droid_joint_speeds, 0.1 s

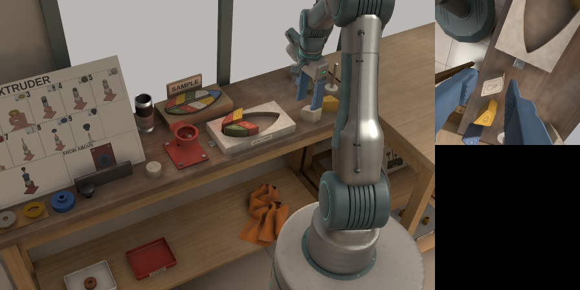R joints 47 26 107 1 47 58, 381 -378 82, 0 1 -100, 96 -27 0, 48. Torso joints 87. Base. Camera -193 740 1049, 45 -56 -69, -77 -64 2

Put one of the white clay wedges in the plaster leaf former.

[0.00, 0.00, 0.00, 0.00, 0.00, 0.00, 0.46, 0.000, 0.000, 0.000, 0.00]
